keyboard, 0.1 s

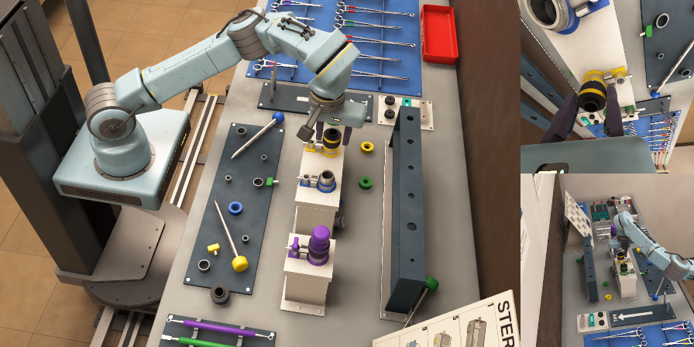R 127 755 721, 1 100 -1, -96 1 28, 44. Base. Camera 917, 0 77 63, 100 0 0

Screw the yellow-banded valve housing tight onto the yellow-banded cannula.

> s4 q12
